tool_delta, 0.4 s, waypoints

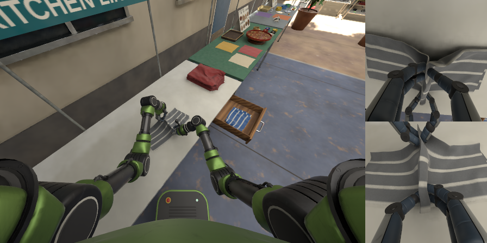R -63 788 473, -53 73 44, 64 0 76, 0, tips 0 -10 146, 12 6 147, -12 7 148. L -153 746 543, -1 100 -4, 64 4 77, 0, tips 0 10 145, 12 -7 146, -12 -7 146. Base. Head 0 55. Camera 1612, 0 82 57, 100 0 0

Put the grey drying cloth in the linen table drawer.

R518500477500483500500t500536476i500474485m500470483 L499500489501495500499t500469480i500526486m500524487 B500500500 E500499
